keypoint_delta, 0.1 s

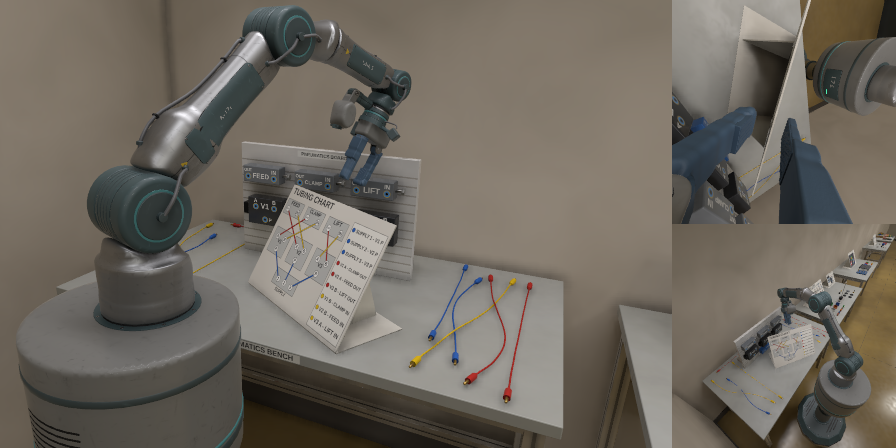R 34 264 1193, -41 86 -29, -71 -51 -50, 36. Base. Camera 593, 1 31 95, 100 -3 0

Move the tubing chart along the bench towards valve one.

R494514495499501500499501500
